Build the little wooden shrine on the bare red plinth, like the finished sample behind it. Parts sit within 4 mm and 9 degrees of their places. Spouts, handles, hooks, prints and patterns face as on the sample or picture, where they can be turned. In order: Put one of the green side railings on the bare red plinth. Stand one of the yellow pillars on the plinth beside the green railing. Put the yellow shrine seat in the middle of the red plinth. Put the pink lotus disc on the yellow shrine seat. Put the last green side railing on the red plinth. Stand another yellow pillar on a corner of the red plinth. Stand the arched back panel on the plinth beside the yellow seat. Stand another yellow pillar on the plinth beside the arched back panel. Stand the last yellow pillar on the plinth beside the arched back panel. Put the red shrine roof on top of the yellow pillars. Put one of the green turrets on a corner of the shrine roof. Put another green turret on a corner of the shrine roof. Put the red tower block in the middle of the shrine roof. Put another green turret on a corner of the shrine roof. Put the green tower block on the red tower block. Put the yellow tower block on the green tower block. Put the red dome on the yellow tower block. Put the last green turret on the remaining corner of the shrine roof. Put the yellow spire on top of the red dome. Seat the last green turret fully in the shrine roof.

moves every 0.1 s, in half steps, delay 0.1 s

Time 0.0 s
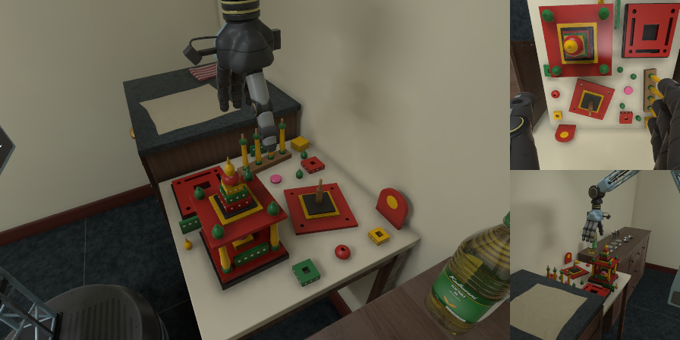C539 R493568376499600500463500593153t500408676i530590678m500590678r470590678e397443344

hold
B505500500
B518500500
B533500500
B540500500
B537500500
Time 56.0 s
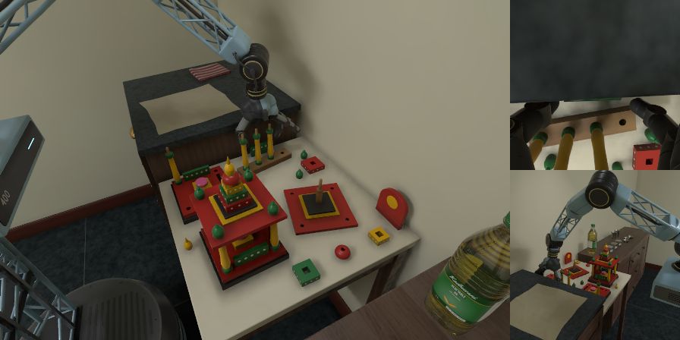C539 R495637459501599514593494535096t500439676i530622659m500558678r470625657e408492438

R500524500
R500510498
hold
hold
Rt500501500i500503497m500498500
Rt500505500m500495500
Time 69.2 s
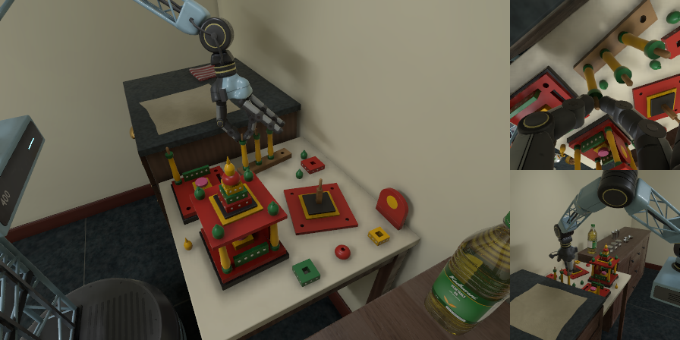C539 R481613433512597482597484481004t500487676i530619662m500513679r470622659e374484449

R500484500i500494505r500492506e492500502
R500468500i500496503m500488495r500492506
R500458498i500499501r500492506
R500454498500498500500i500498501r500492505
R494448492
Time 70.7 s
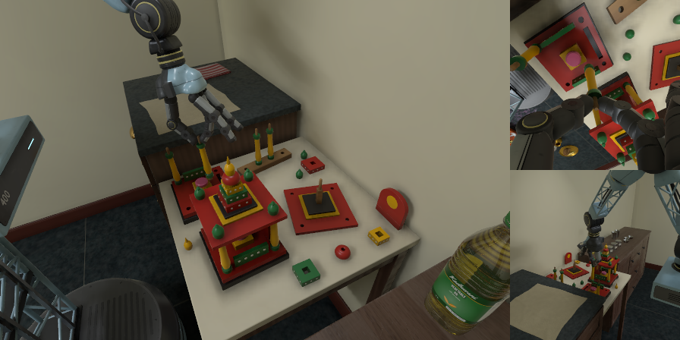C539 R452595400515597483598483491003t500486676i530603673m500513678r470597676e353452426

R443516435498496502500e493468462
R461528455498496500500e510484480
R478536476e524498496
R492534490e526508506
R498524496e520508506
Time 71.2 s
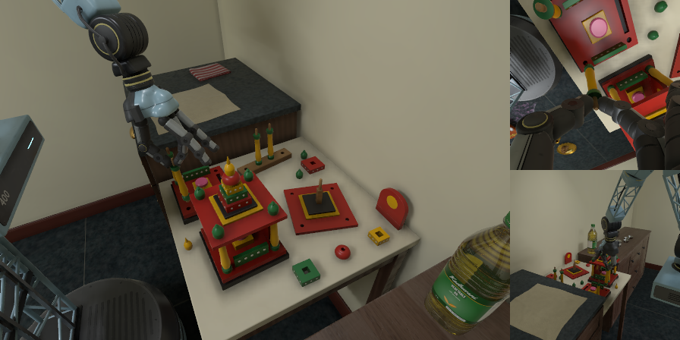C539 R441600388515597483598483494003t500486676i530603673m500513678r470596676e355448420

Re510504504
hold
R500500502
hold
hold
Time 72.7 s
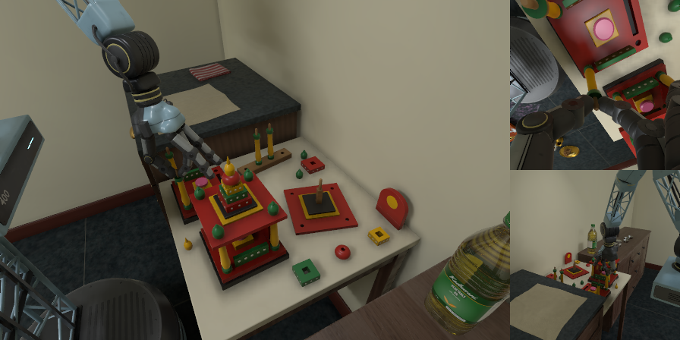C539 R442609387511598484599488494003t500487675i530603673m500513678r470596676e367450422

hold
hold
hold
R502504500t500503500i500502499m500493498
R502498500t500500501i500501500m500499500e492504506
R500496500500500500500t500499500m500501500e494506504
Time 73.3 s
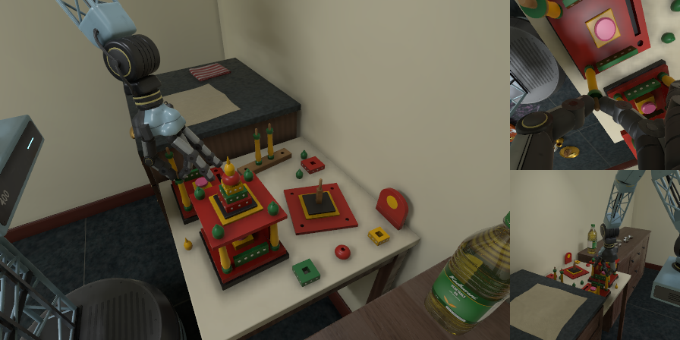C539 R442609387511598485599488494004t500487675i530603673m500514679r470596676e366451422

R500494500t500501499m500499499
R500478498t500501499i500499501m500499499
R502456498t500500499i500501499m500500499r500502499
R506444500t500496500i500502499m500504500r500504498
R518446502t500491500i500510494m500507500r500513493
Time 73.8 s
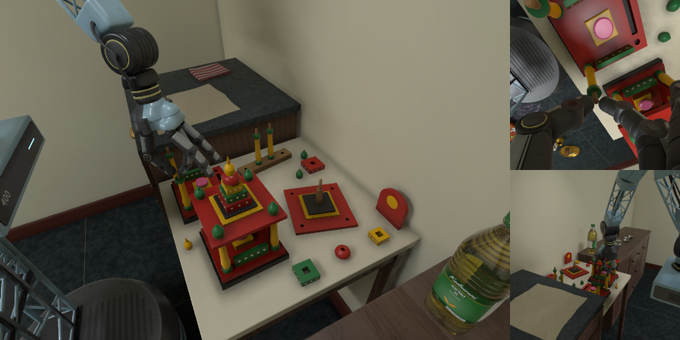C539 R442605387511598485599488494005t500487675i530603673m500515678r470597676e362449420

R546464503t500488501i500513491m500509500r500517490
R576482505t500487501i500508494m500510500r500519487e538524523
R598496508t500487501i500511491m500511500e565538533
R606504510t500487500m500511500r500510492e578540529
R608506506504508500500t500487500i500509492m500512500r500506495e588538518
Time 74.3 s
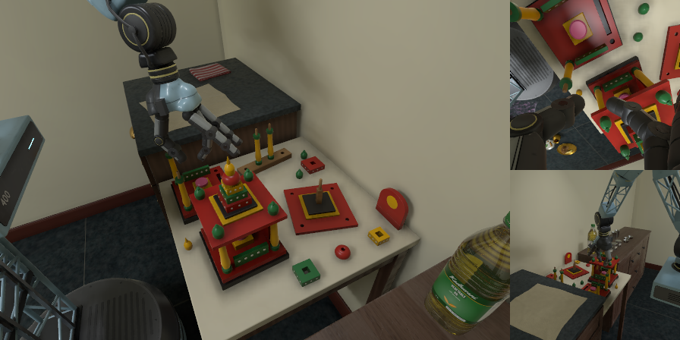C539 R457596389510598484599488494032t500472676i530614666m500527678r470618663e366451423

R608510506510518498500t500487500i500509492m500512500e592536506
R606510506516526496500t500487500i500507494m500512500r500502498e590532494
R598508504520530496500t500487500m500511500e584528485
R590508500520532494500t500487500i500505496m500511500e576524481
R584508497520532492500t500488500m500511500e568518479
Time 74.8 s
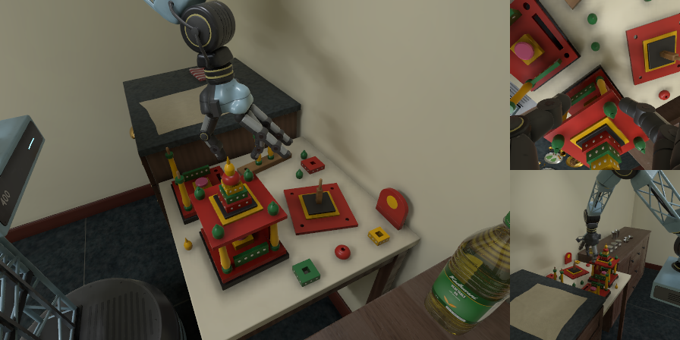C539 R487599391509599493596490473071t500452676i530622659m500546678r470624657e393463424

R576508497520532492500t500489500m500511500e560516477
R572506497520532490500e554514475
R570506495520532488500e548514477
R568506493518532488500
R568508491518534488500
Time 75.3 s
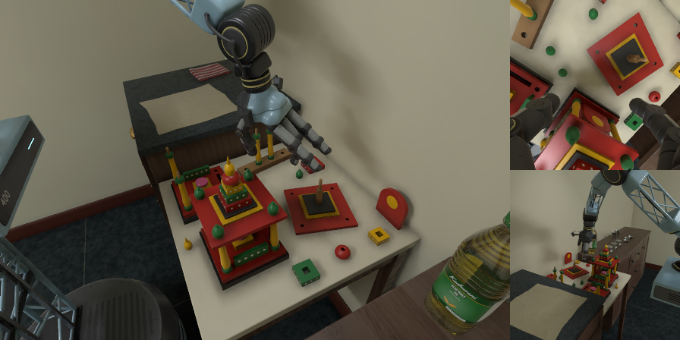C539 R505601390514599505584491447095t500440676i530625657m500558679r470625657e405467420

R568508491518534486500
R568506489516532484500
R568506487514532484500e532516487
R570508487514532484500e532522491
R572510485512532484500e532524491
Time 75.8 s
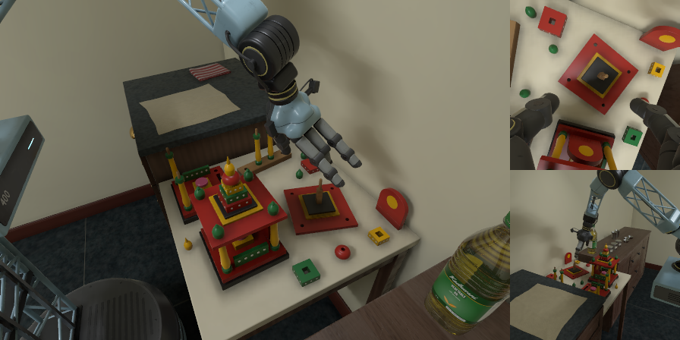C539 R526604387529595514561492421096t500440676i530625657m500559678r470625657e418473415

R578508481512534482500e532524489
R584508479512534480500e536530491
R592510476510532482500
R599512472506528484500
R603514472504516488500
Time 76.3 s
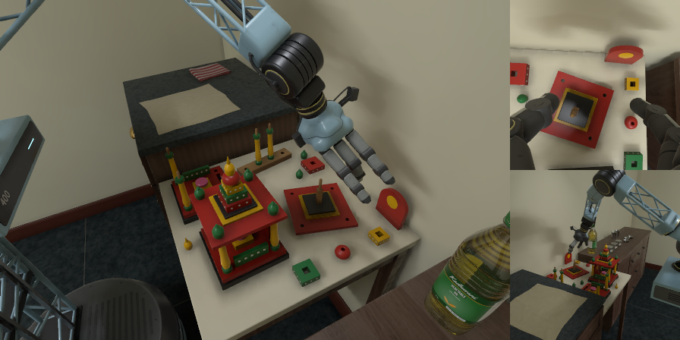C539 R546606383545589512537494407096t500440676i530625657m500559678r470625657e427481413

R603516470e560564477
R597518470500502496500
R588522476
R566528481
R542536487
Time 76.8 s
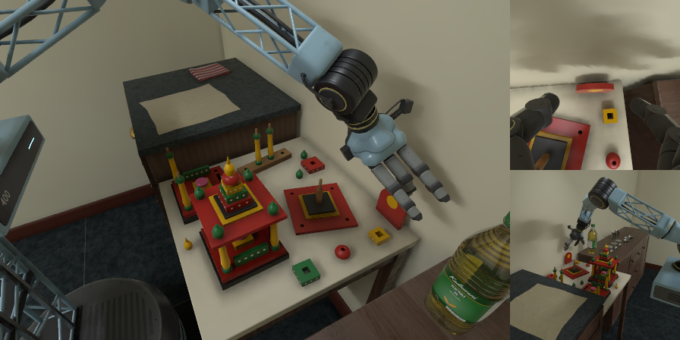C539 R574612375549587510530494405096t500440676i530625657m500559678r470625657e445500405

R518534496
R506524500
hold
R500502500
hold
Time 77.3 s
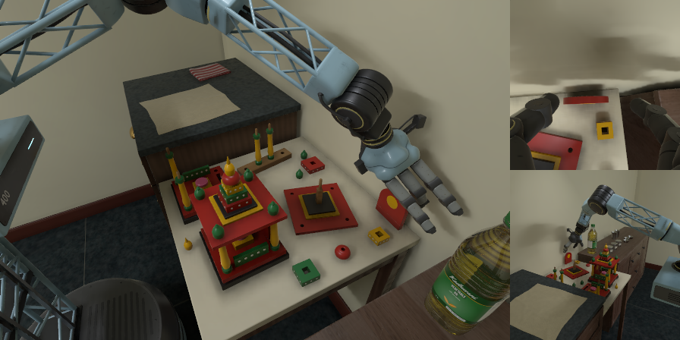C539 R578618374550586510530494405096t500440676i530625657m500559678r470625657e447504403

hold
R502500510e498508510
R504500518
R504504518
R502506510500502502500
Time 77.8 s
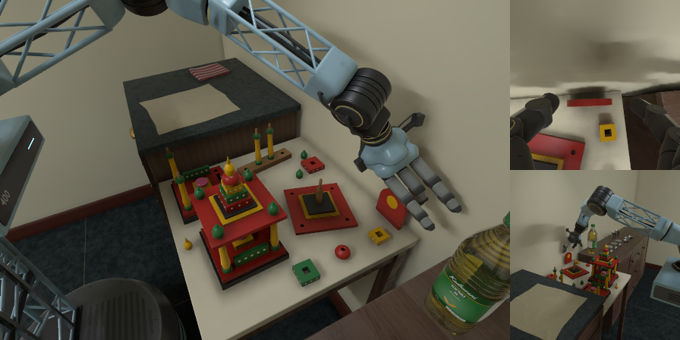C539 R578618376550586510530494405096t500440676i530625657m500559678r470625657e447505405

hold
R500502502500500500500
hold
hold
R500518498
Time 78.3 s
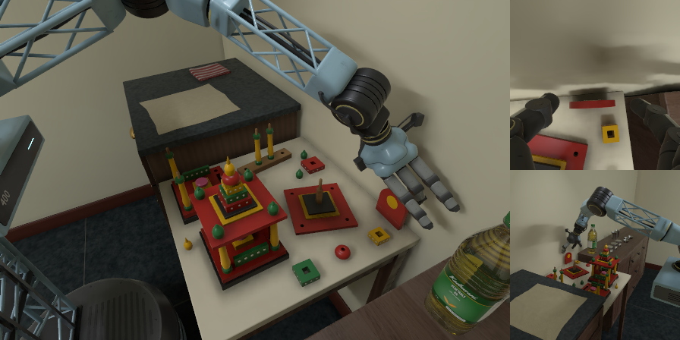C539 R578619377550586510529494405096t500440676i530625657m500559678r470625657e447507406

R500534498
R500550500
R500554502e512532500
R500552500e512534500
R500548500
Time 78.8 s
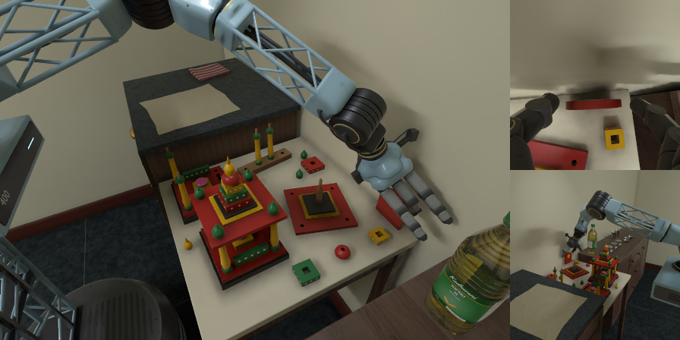C539 R578631377549586510529494405096t500440676i530625657m500559678r470625657e450513405

R500532500
R500518498t500503500m500499500
R500506498t500506500m500496500
R500502500t500509500m500492500
Rt500510500m500490500
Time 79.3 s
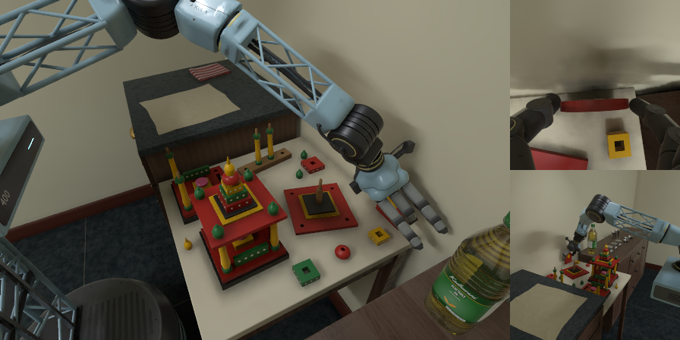C539 R579636377550586510529494405088t500444676i530625657m500555678r470625657e451516404

R500500500t500508500m500489500
Rt500500499i500499500m500497500
Rt500504500i500496503m500491499r500495504
Rt500509499i500493506m500484498r500493506
Rt500511499i500492506m500483498r500493506
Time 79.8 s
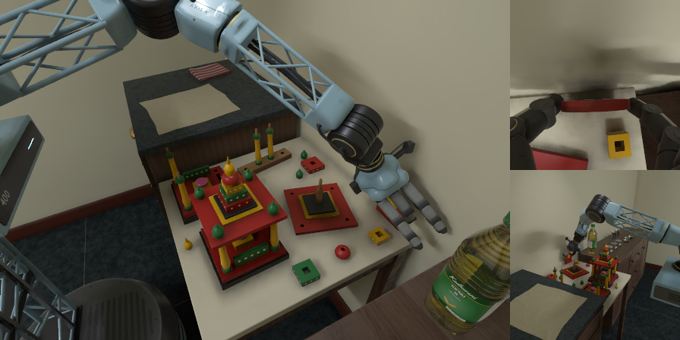C539 R579636377550586510529494405083t500446676i530622659m500552678r470622659e451516404

Rt500513499i500492506m500482498r500492506
Ri500492506r500492506
Ri500492505r500492506
Ri500492505r500492505
Ri500492505r500492505
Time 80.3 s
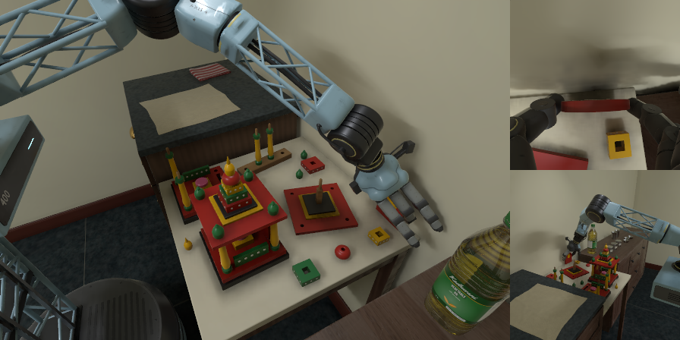C539 R579636377550586510529494405081t500447676i530609668m500551678r470611668e451516404

R500498500i500492505r500492505
R500490500i500492505r500492504
R498480500i500491504
R498476500
R500482500i500496502r500496502
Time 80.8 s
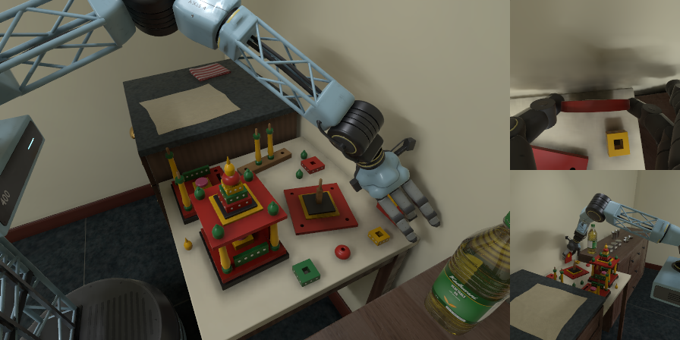C539 R578633377550586510529494405081t500447676i530596676m500551678r470598675e450514404

R500492500
hold
hold
hold
R492478498
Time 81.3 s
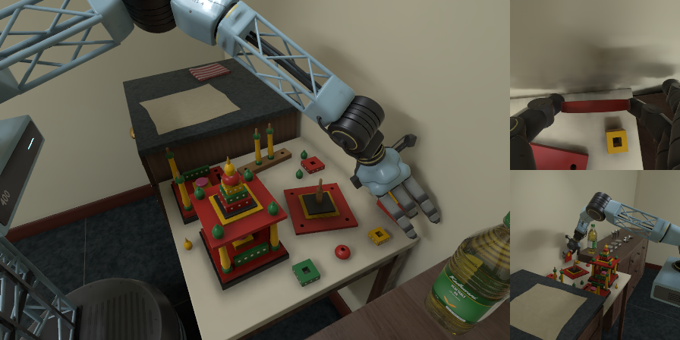C539 R578632377550586510529494405081t500447676i530595676m500551678r470595676e450513404

R480452496e480460510
R464424493e466438515
R450414491e456422517
R436412495e448412517
R426418497e440412517
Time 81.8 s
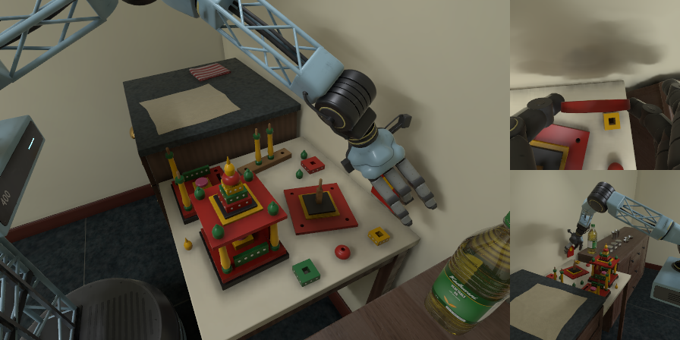C539 R568614375550586510529494405081t500447676i530595676m500551678r470595676e441496408

R412436504e434416519
R400454512e430418519
R392472518e428424519
R394486520500498502500e434436513
R408496518500486502500e450446499
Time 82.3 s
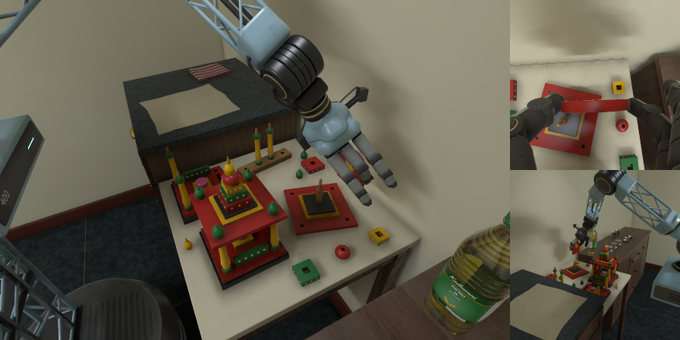C539 R545603378551586510529494405081t500447676i530595676m500551678r470595676e426478411

R424500515500472502500e470456485
R438502511500464502500
R446502513500462502500
R452502513500462502500
R456500511500460502500
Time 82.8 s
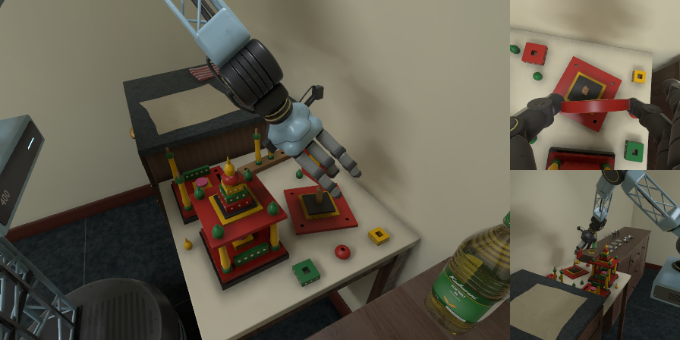C539 R525602383545586524557494418081t500447676i530595676m500551678r470595676e418466406

R460500511500460502500
R464502513500462502500e504494484
R466500513500462500500e506498486
R466500511500460500500e508498486
R466500511502460502500
